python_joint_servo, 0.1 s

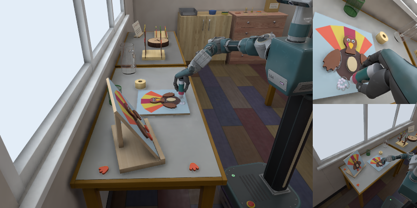R joints 55 67 -61 128 40 -98 92, 469 -269 88, 0 0 -100, 78 -63 0, 24, tips 15 23 124, 24 64 125, 6 61 125, -10 43 56, -22 42 51. Torso joints 600. Base. Camera 808 846 685, -15 -85 -51, -98 18 -1
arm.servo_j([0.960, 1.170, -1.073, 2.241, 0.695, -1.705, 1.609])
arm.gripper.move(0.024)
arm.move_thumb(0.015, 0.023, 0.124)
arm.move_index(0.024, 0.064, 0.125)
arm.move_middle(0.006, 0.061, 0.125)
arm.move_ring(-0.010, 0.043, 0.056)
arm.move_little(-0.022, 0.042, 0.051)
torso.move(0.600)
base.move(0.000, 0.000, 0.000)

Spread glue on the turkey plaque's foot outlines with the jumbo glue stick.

arm.servo_j([0.931, 1.252, -1.094, 2.203, 0.688, -1.581, 1.579])
arm.gripper.move(0.009)
arm.move_thumb(0.016, 0.043, 0.119)
arm.move_index(0.022, 0.053, 0.122)
arm.move_middle(0.006, 0.053, 0.121)
arm.move_ring(-0.010, 0.044, 0.055)
base.move(0.000, 0.000, -0.001)
